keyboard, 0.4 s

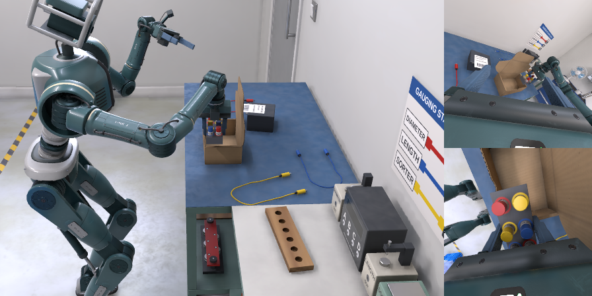R -6 873 1577, 0 99 14, 100 0 2, 57. L -138 678 1940, 78 19 -60, -49 -42 -76, 110. Base. Camera 1003, 1 51 86, 100 -2 0

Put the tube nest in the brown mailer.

R> a9 f4 w76 q3 x10
